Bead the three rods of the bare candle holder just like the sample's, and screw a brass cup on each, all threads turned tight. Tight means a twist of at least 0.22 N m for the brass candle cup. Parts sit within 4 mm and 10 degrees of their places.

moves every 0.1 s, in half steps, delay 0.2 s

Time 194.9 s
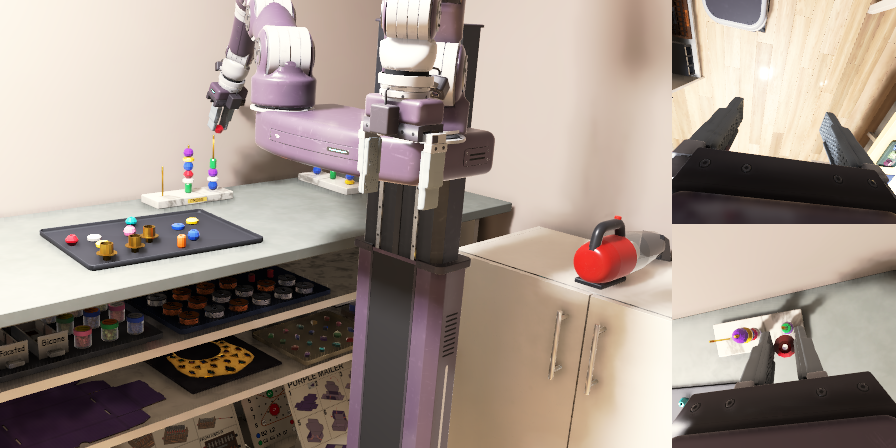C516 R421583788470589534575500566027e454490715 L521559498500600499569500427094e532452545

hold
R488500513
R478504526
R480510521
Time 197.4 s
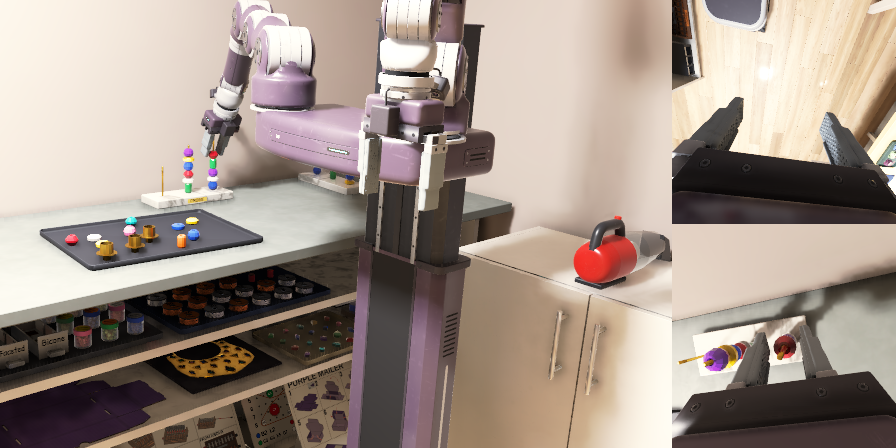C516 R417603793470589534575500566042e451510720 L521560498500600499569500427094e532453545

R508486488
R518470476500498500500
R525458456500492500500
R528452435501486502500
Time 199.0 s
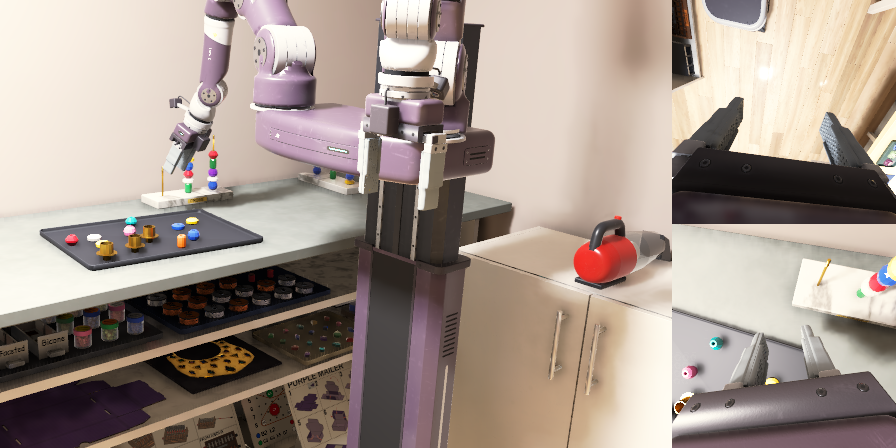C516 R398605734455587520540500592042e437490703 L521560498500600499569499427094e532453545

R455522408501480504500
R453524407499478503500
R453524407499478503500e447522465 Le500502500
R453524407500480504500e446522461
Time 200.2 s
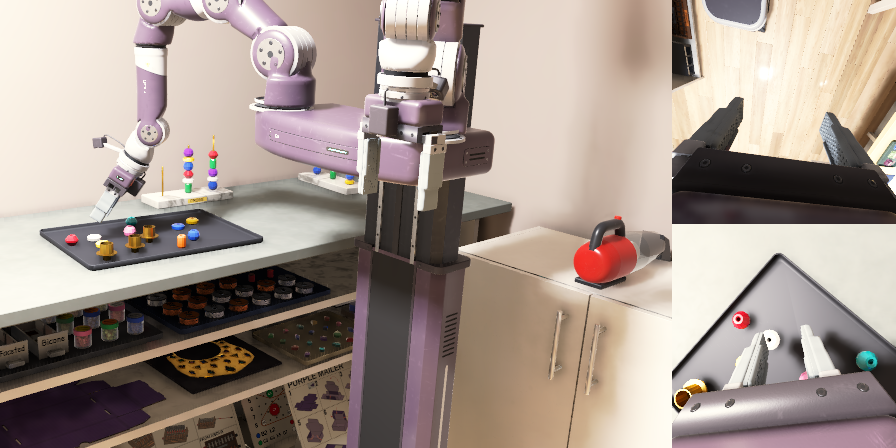C516 R368621675446584499497500600042e408504673 L521560498500600499569499427094e532453545

hold
hold
R502498499501500502500
R502498499
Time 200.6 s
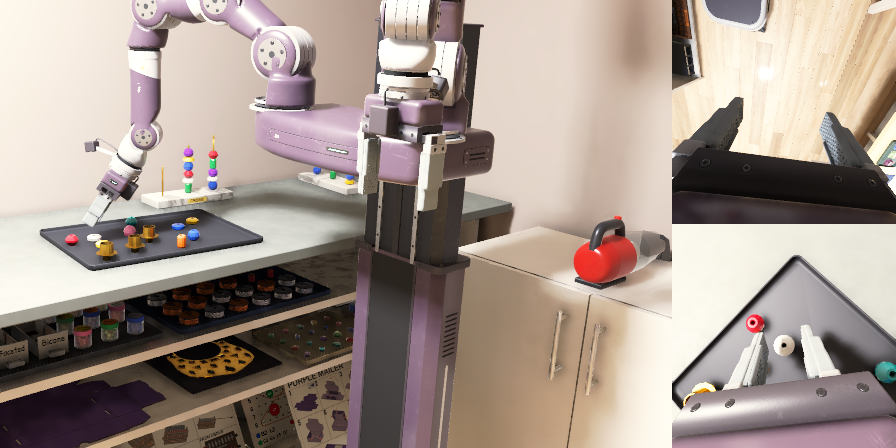C516 R367622673446584497496500600042e407505671 L521560498500600499569500427094e532453545

hold
R501508497
R497524493
R497534493
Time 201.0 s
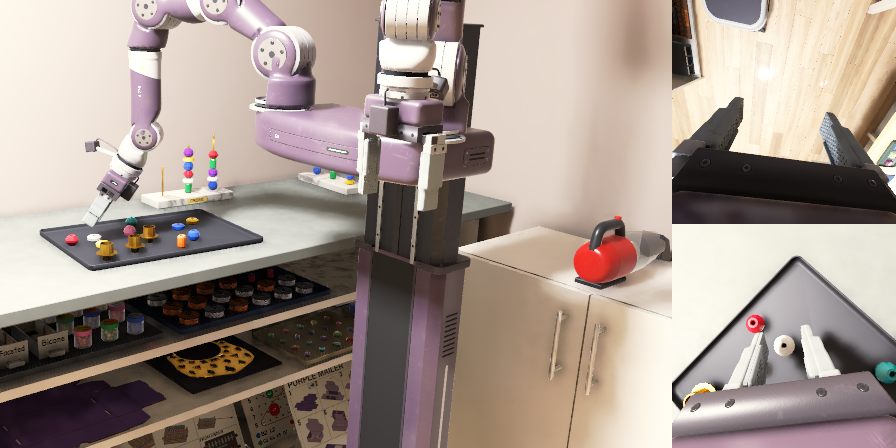C516 R367622673446584498496500600042e407506671 L521560498500600499569500427094e532453545

R500536496
R502528499
hold
hold
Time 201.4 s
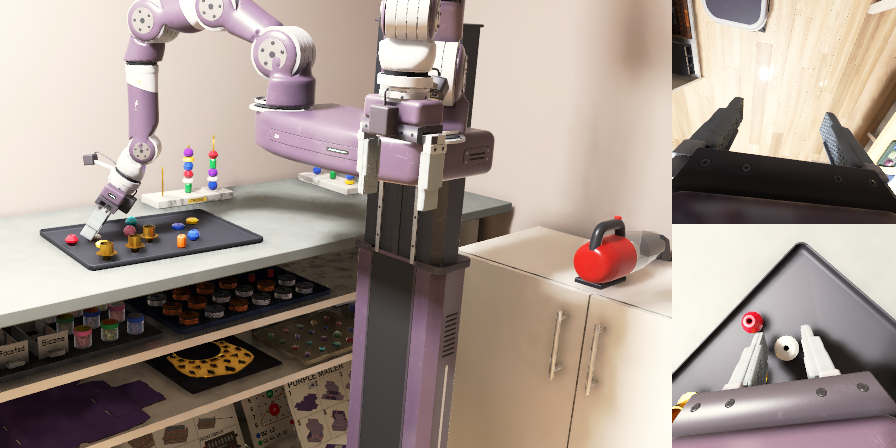C516 R366630672446584498496500600042e405513670 L521560498500600499569500427094e532453545

R504498499500500500480
hold
R502498499
hold
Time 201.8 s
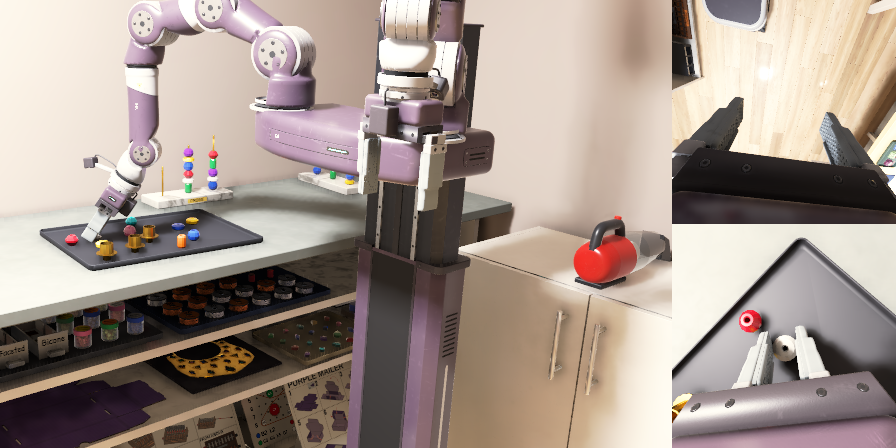C516 R366630672446584498496500600030e405513670 L521560498500600499569500427094e532453545

R502494499
R503472501500502500490
R504450505500504500500
R514440529500510500500
R526438556500518500500
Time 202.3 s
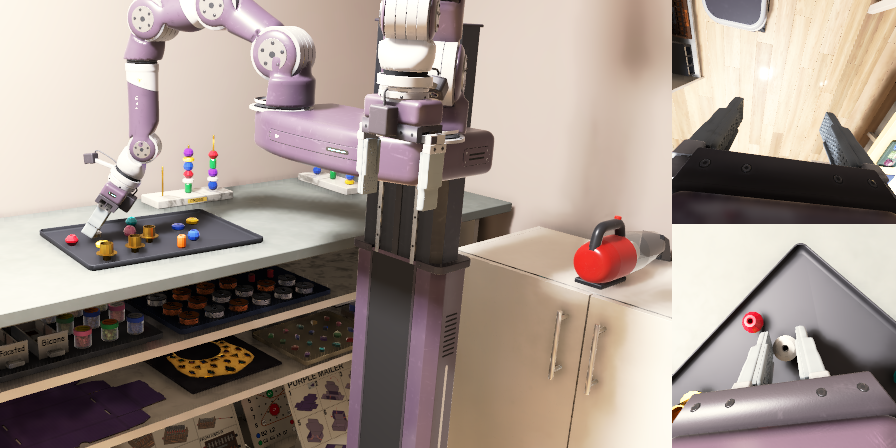C516 R367625672446584499497500600030e406508670 L521560498500600499569499427094e532453545

R535450577500520500500
R542464591500520500500
R544470595500520500500
R544470595500520500500
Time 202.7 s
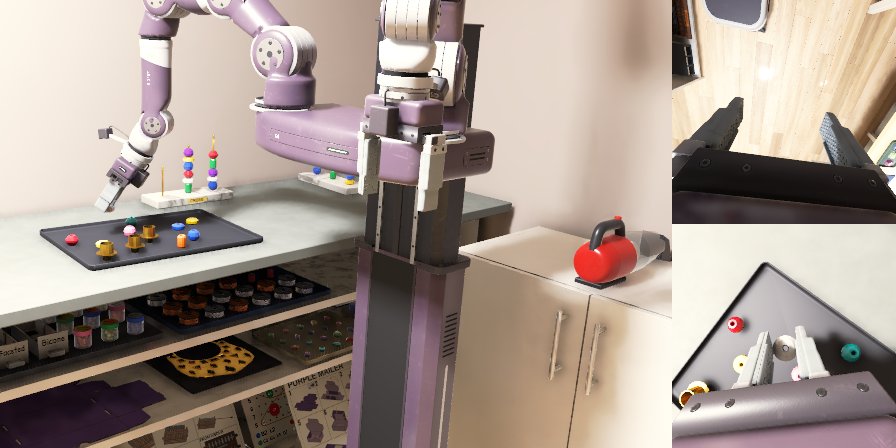C516 R374614688446584506511500599030e414497680 L521560498500600499569500427094e532453545

R544470595500520500500
R543470593502520499500
R546470594502520499500
R546470594502520499500
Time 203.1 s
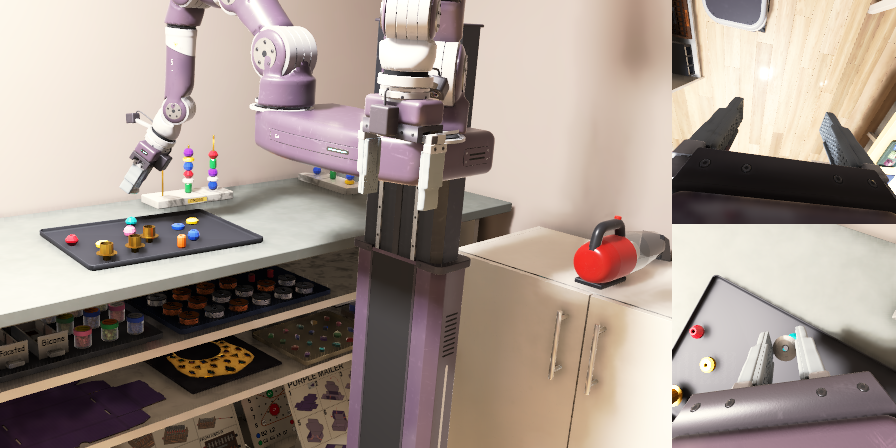C516 R383608708447584514526501597030e425492691 L521560498500600499569500427094e532453545

R544470596502520499500
R544468596500520500500
R546468596499522498500
R544470596501522497500
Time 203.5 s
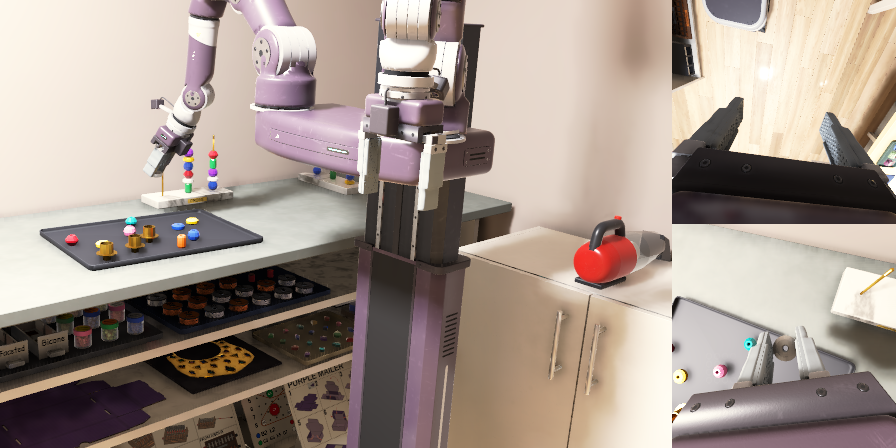C516 R393601729449584521539501592030e435487699 L521560498500600499569500427094e532453545

R544470595502520499500
R546470594502520499500
R546470594502520499500
R546468596502520499500
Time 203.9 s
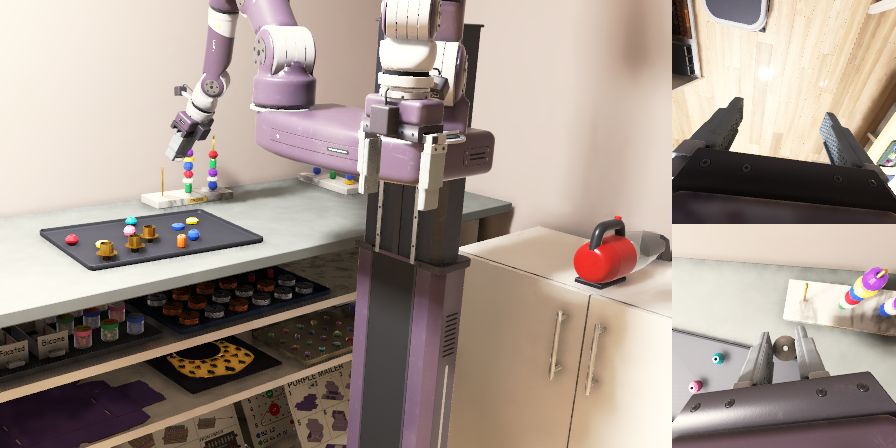C516 R403595750454584528553501585030e444485706 L521560498500600499569500427094e532453545

R544468595502520499500
R544468595502520499500
R543468593503520501500
R542470589503520501500
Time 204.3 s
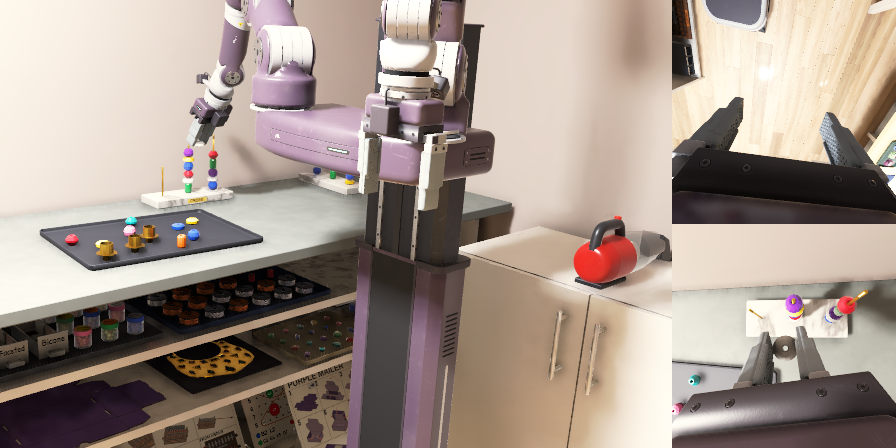C516 R413588771459584535565500576030e451485711 L521559498500600499569500427094e532453545

R535474572502516499500
R525480552502512499500
R513488527
hold
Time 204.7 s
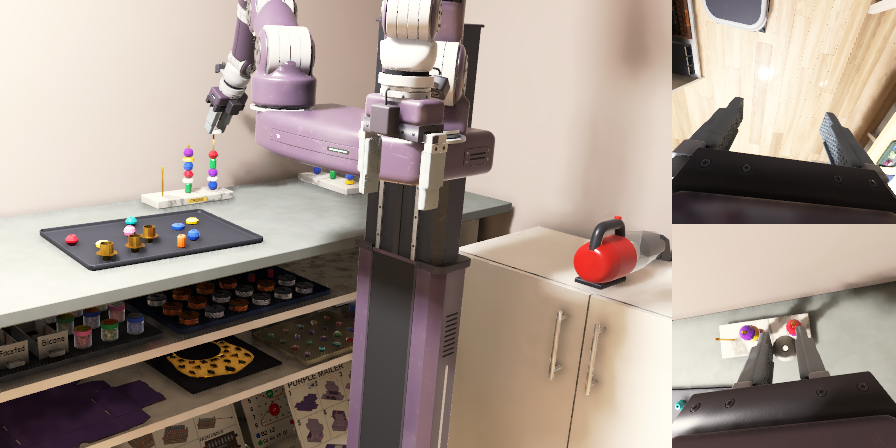C516 R421583787463584540574500568030e456489715 L521559498500600499569500427094e532453545

hold
hold
hold
R485500512
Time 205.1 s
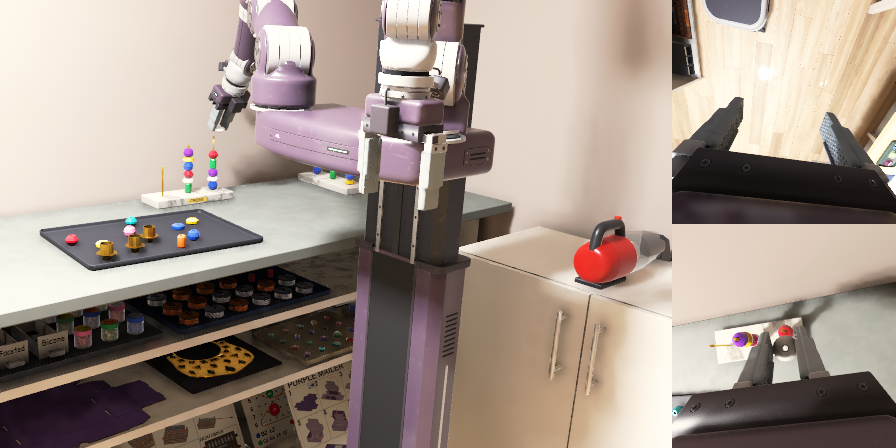C516 R421583789464584541574500567030e456489715 L521559498500600499569500427094e532453545

R475504525
R478510521
R485514512
R493516503
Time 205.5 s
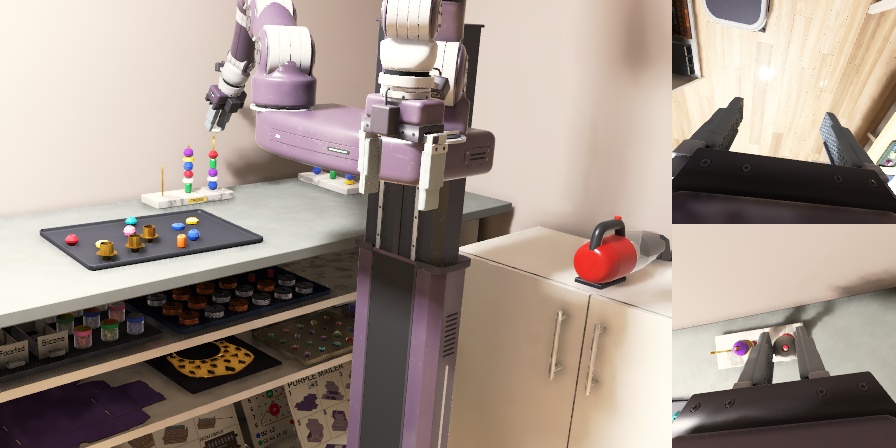C516 R418585792464584540574500567030e454494716 L521559498500600499569500427094e532453545

R499516498
R501514497
hold
hold
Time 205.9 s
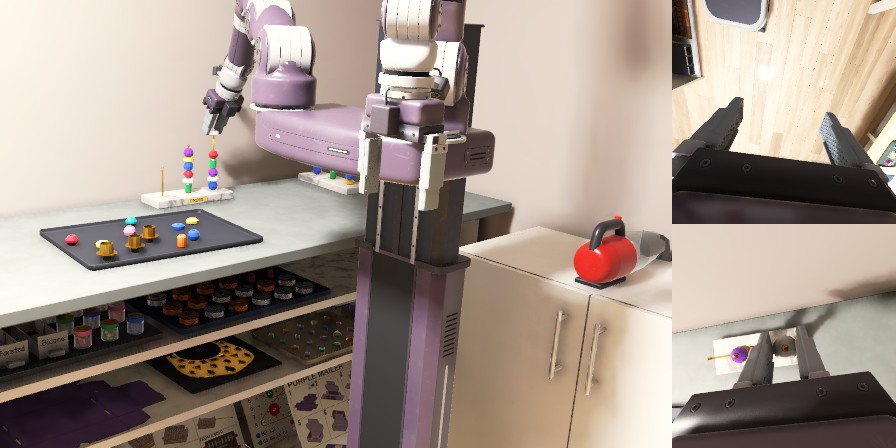C516 R417588793464584540574500567030e453497717 L522560497500600499569500427094e532453545

hold
R499516498
R499534498
R500540500
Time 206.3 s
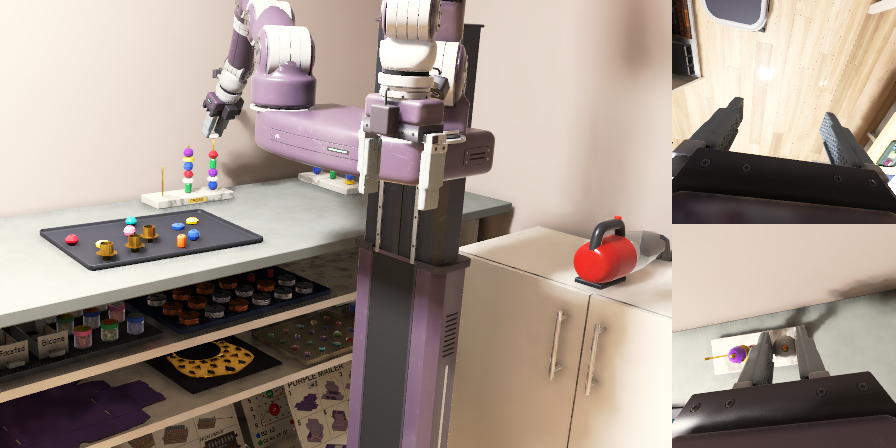C516 R417590793464584540574500567030e453498718 L521560498500600499569500427094e532453545

R500532500
R500518500
hold
hold
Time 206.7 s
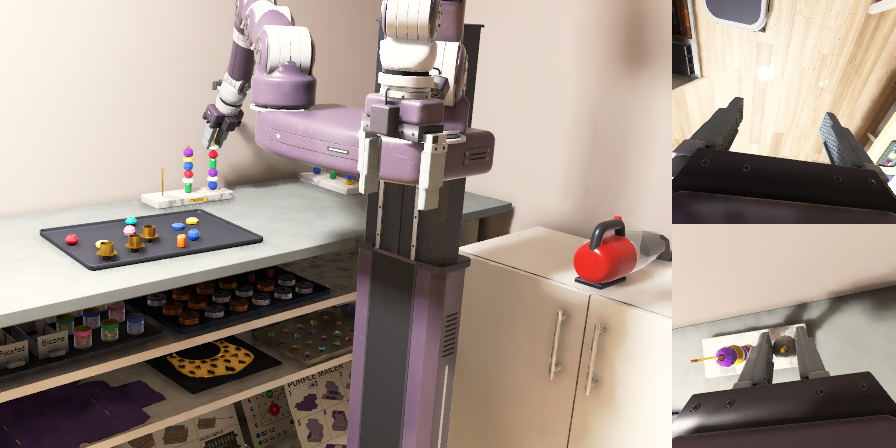C516 R417597793464584540574500567030e453504719 L521559498500600499569500427094e532453545

hold
R499498498500500500512
hold
hold
hold
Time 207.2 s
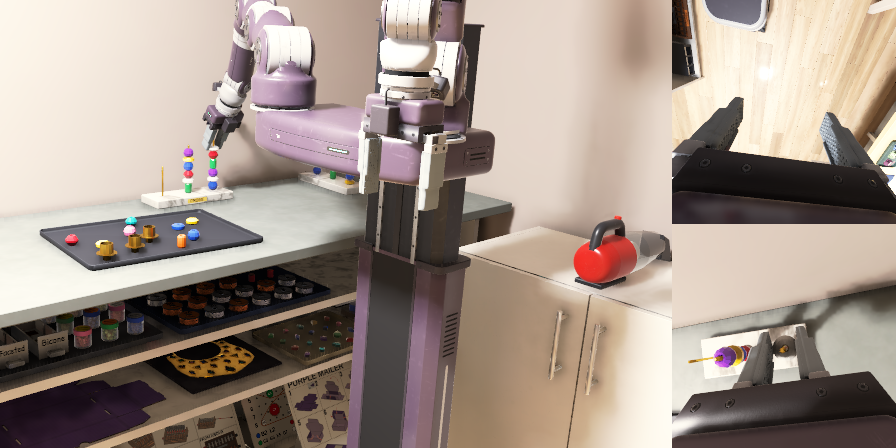C516 R417597793464584540574500567042e453504719 L521559498500600499569500427094e532453545

R509488490
R521472477
R525458456500494500500
R524454430498486501500
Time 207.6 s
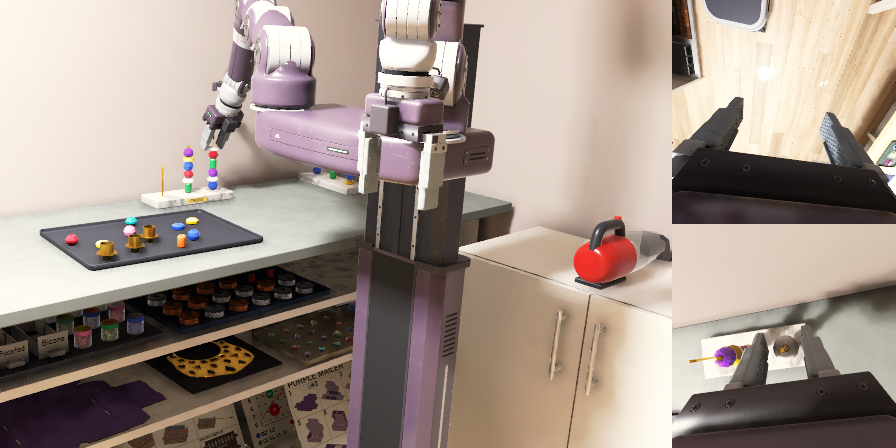C516 R418596792464584540574500567042e454500718 L521559498500600499569499427094e532453545

R506474412498484501500
R476508406500484500500
R456532404499482498500
R448540407497482499500e463500487 Le500502500
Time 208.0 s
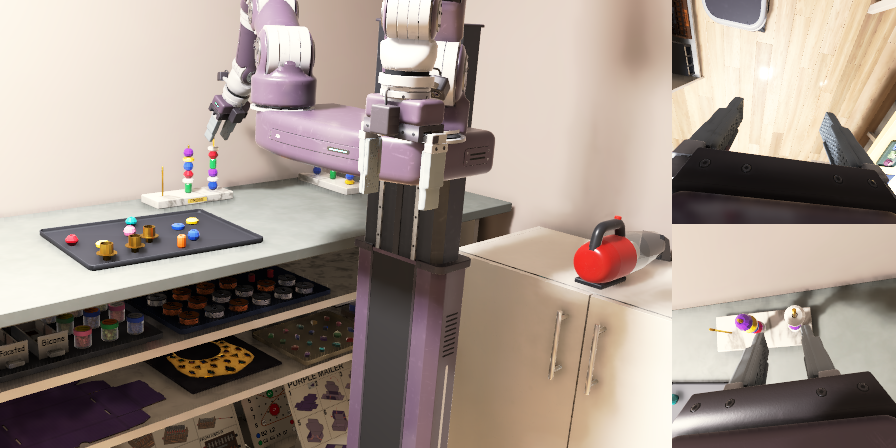C516 R420589777459583537568500574042e455487713 L522560498500600499569499427094e532453545

R448542407498484501500e459506488
R449540408498484501500
R451538408498484501497
R451536408500484500500
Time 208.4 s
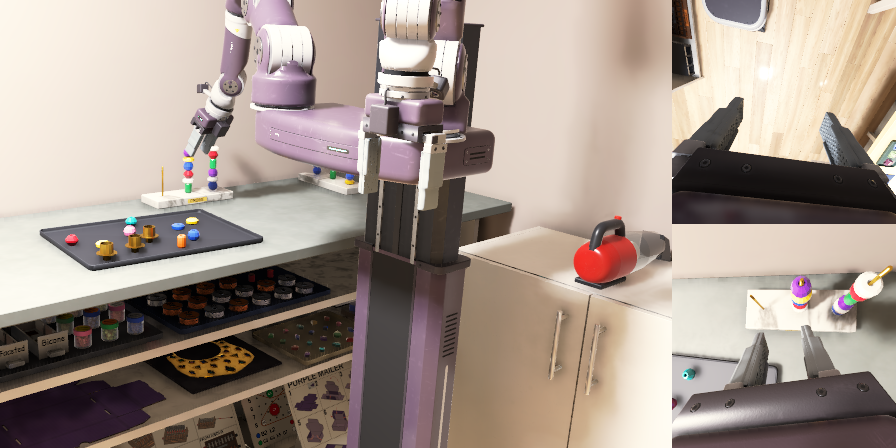C516 R409599757456584532558500581042e446489710 L521559498500600499569499427094e532453545

R451538410500484500500
R450538410500484500500
R450538410498484501500
R450538410498484501500
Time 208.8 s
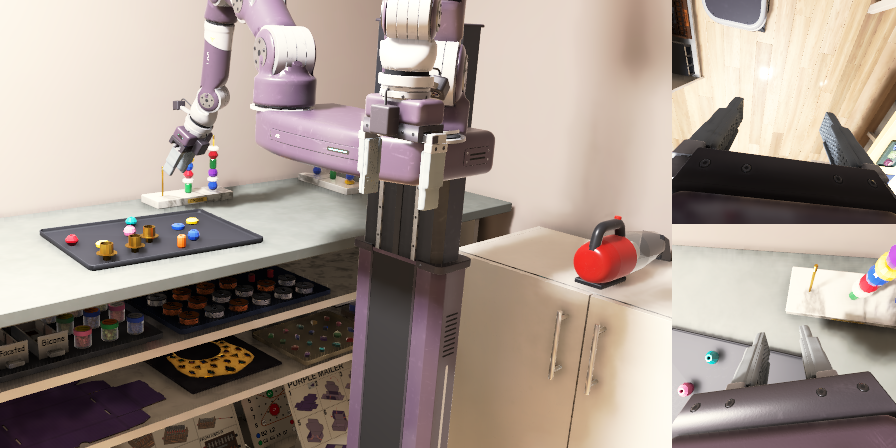C516 R397607737453584526548500588039e435494704 L521560498500600499569499427094e532453545

R450536412501484502500
R452536411501484502500
R458532422498486501500
R467526438498490501500
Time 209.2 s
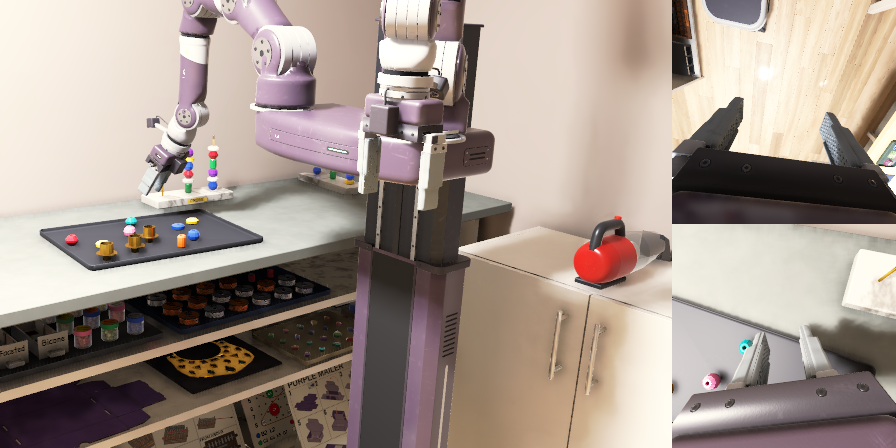C516 R386616717450584521537499593039e423501696 L521560498500600499569499427094e532453545

R480516461498494501500
R492504484
R499498498501498502500
hold
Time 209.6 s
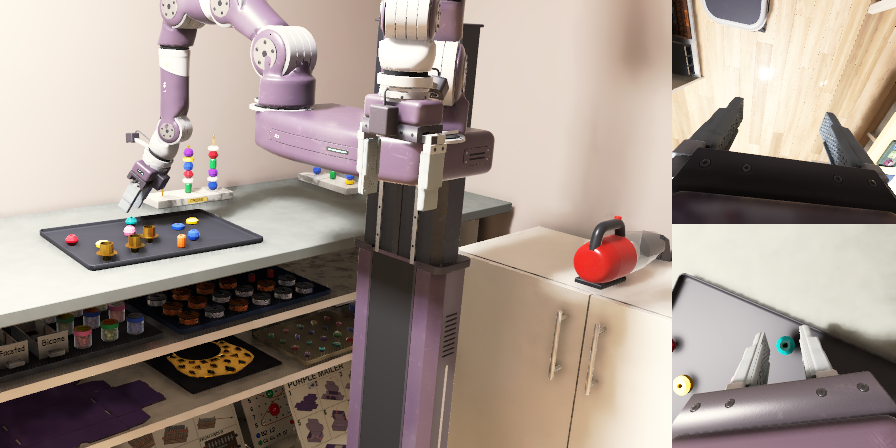C516 R379622706449584517531500595039e417505690 L521560498500600499569499427094e532453545

hold
R502516499
R503534501
R503538501
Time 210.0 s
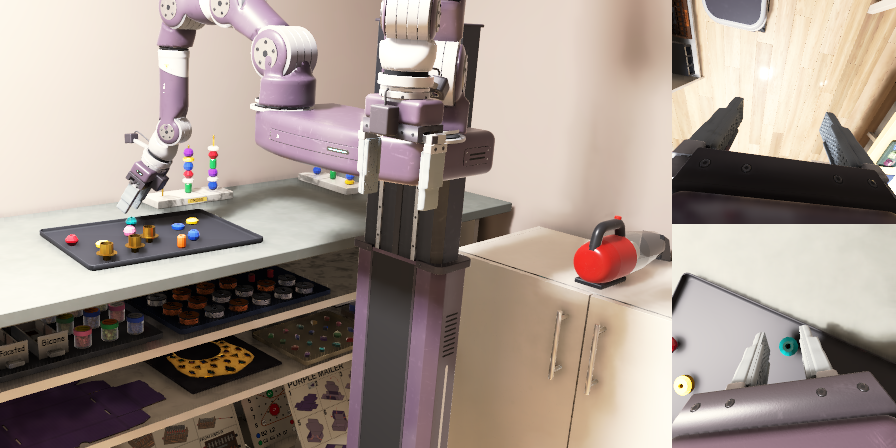C516 R379622706448584517530500595039e417506691 L521560498500600499569500427094e532453545

R503532501
R502518499
R502504499
hold
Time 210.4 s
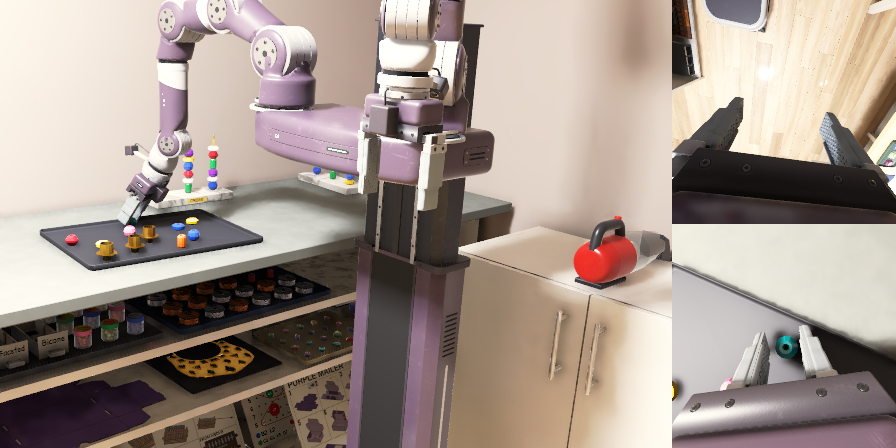C516 R379630706448584516530500595039e416513692 L521560498500600499569500427094e532453545

R502496499500500500480
R502498499
hold
R502498499
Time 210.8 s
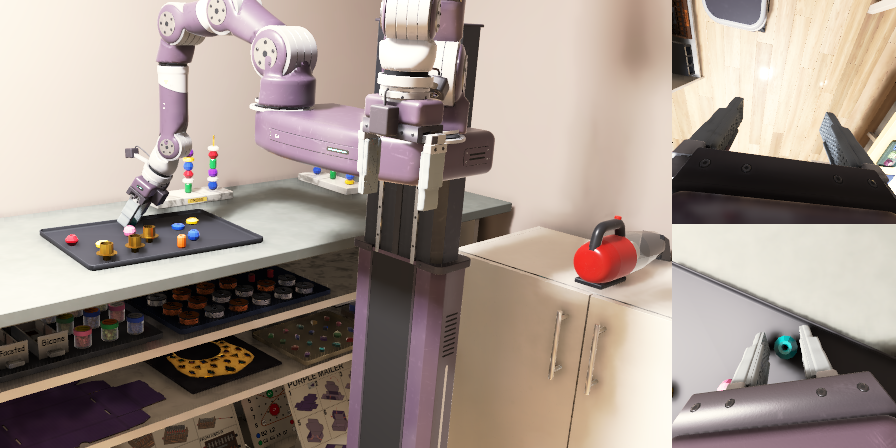C516 R379630706448584516530500595026e416513692 L521560498500600499569500427094e532453545

R502494499
R502472499500502500490
R504450505500504500500
R515436526500508500500
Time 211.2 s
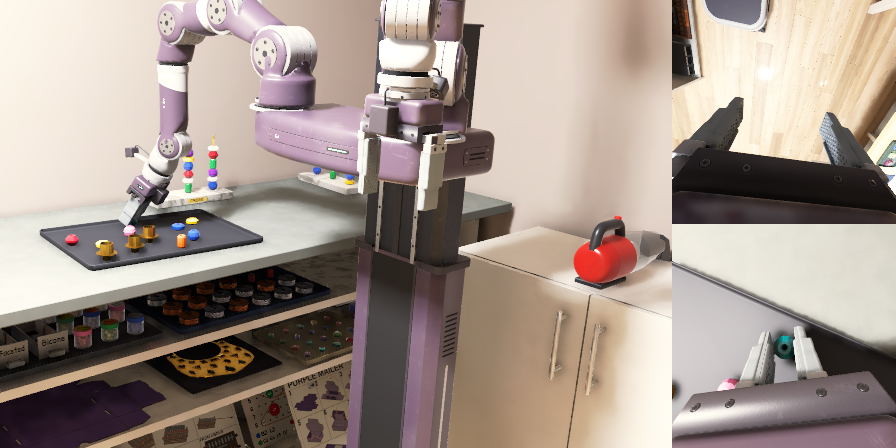C516 R379628706448584517531500595027e416511691 L521560498500600499569499427094e532453545

R528432554500514500500
R538442573500516500500
R543454586500516500500
R544460590500516500500
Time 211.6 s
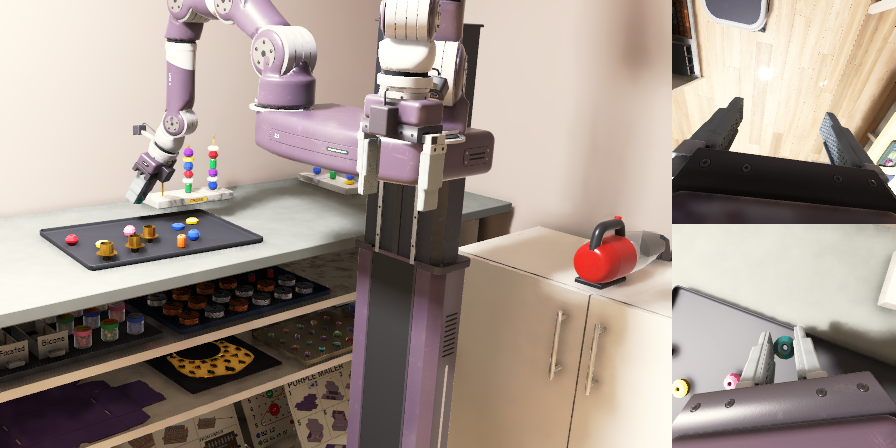C516 R385614716450584521539500592027e424498695 L521560498500600499569500427094e532453545

R545460592500516500500
R546460589500516500500
R545460588502516499500
R546458589501516497500
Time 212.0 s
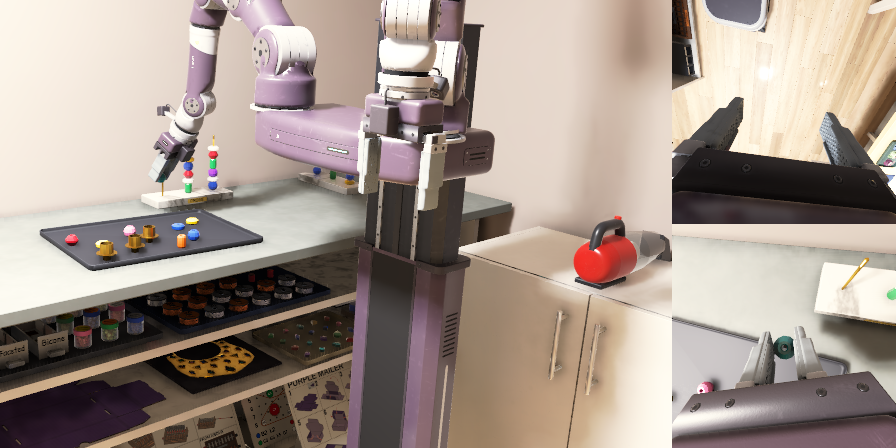C516 R395606737452584526550501587027e435492703 L521560498500600499569500427094e532453545

R546460589501516497500
R547460591502518499500
R546458589500518500500
R546458589500516500500
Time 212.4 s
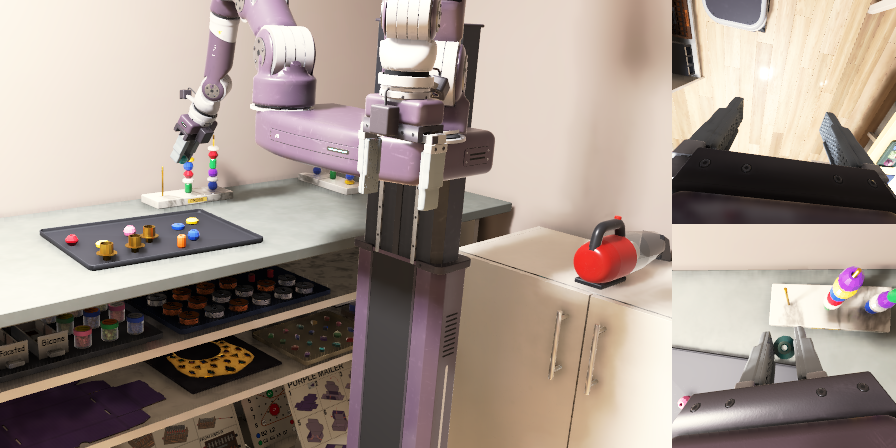C516 R405597757456584532560500580027e444488708 L521560498500600499569500427094e532453545

R544458590503516501500
R543458588503516501500
R542460585502516499500
R536468570502514499500
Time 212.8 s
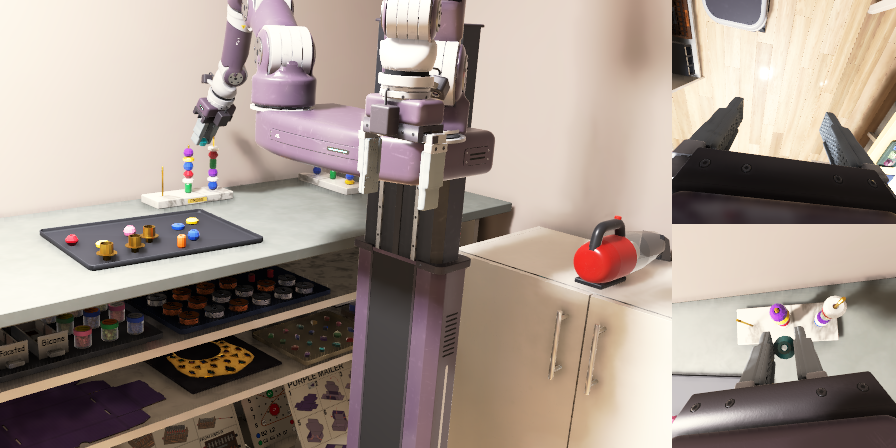C516 R415588777460584537569501572027e452487713 L521559498500600499569500427094e532453545

R526474550502510499500
R512484525
hold
R501498497500500500500
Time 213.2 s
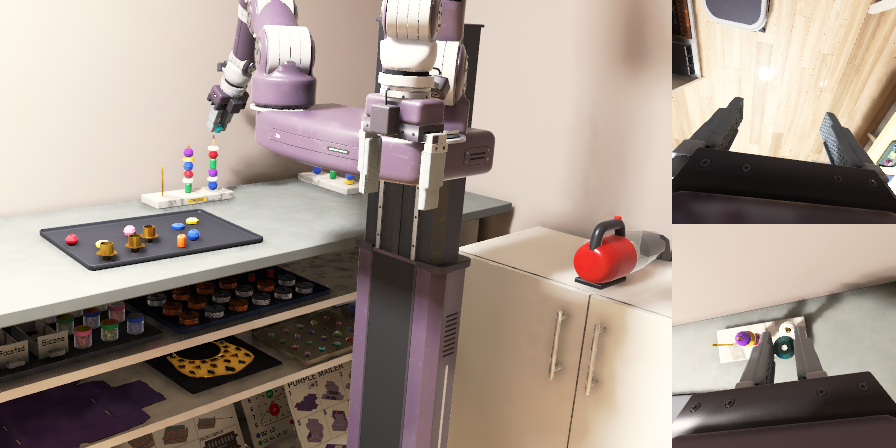C516 R421583788464584540574500567027e456489715 L521559498500600499569500427094e532453545

hold
hold
R487500511
R477504524
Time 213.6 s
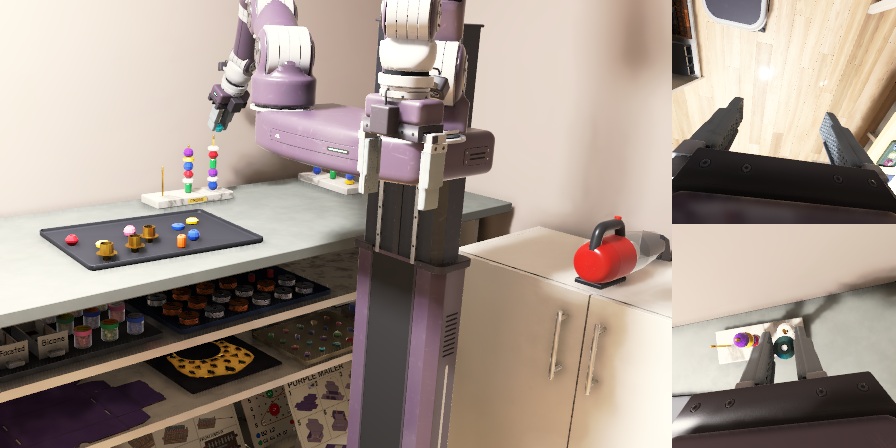C516 R421583789464584540574500567027e456489715 L521559498500600499569499427094e532453545

R480510521
R487516511
R494520502
R499524498
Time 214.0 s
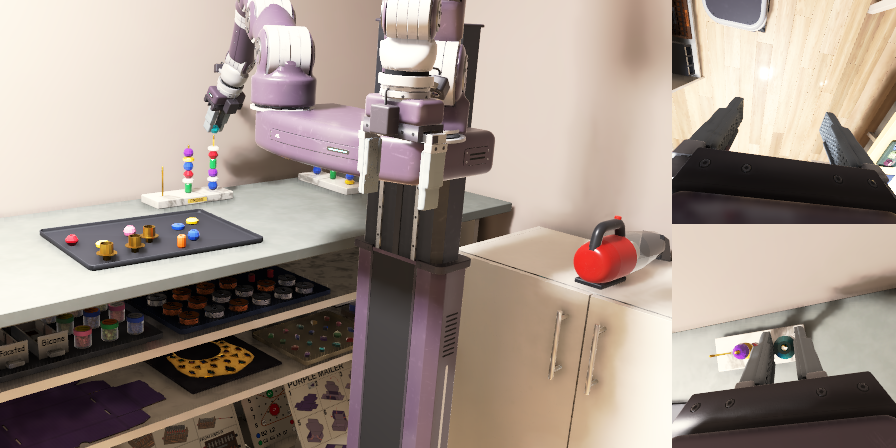C516 R417586793464584540574500567027e454495717 L521559498500600499569499427094e532453545

R503538497
R500544500
R500524500
hold
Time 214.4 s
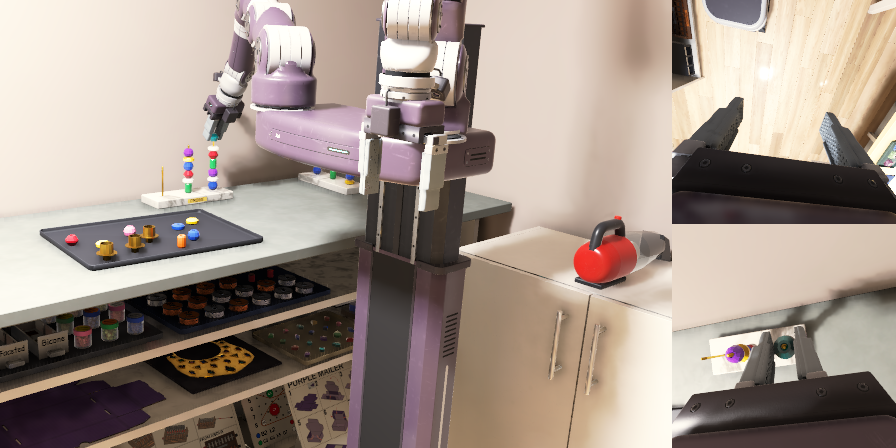C516 R417593793464584540574500567027e453500719 L521560498500600499569500427094e532453545

R501498497
hold
R499498498500500500515
hold
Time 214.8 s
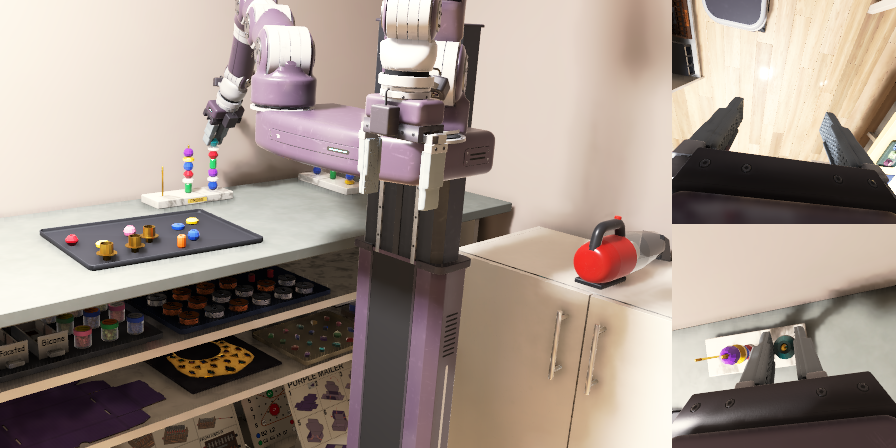C516 R417594793464584540574500567027e453501719 L521560498500600499569500427094e532453545

hold
hold
R503494497
R513482484
R524468469
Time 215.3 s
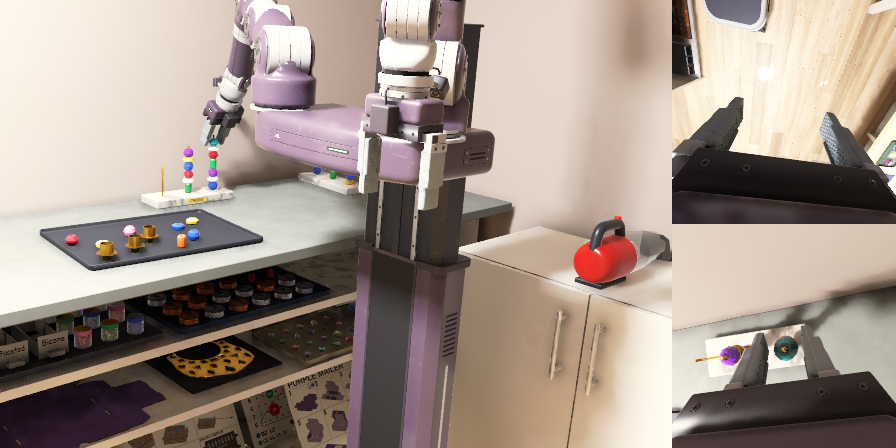C516 R417594793464584540574500567042e453501719 L521559498500600499569499427094e532453545

R531458449500498500500
R533462431500494500500
R518492415498492501500
R499526406498492501500
